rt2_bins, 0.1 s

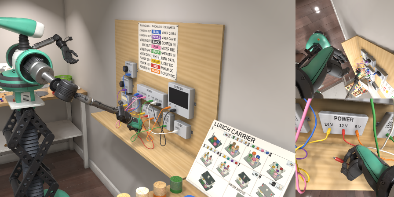R 525 -432 42, 16 50 -85, 96 -29 1, 0, tips 18 38 106, 20 52 108, 7 43 64, -9 41 57, -21 41 52. L 406 253 408, 35 -91 -21, -10 -25 96, 20, tips 15 -29 124, 21 -64 125, 4 -65 125, -12 -65 122, -28 -67 109. Base. Camera -301 -1935 737, 50 82 -28, 85 -52 1

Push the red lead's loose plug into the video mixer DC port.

0 128 128 128 128 128 128 255 128 128 128 128 128 128 128 128 128 128 128 128 128 128 128 128 128 128 128 128 128 201 128 128 128 128 128 128 128 128 128 128 128 128 128 128 128 128 128 128
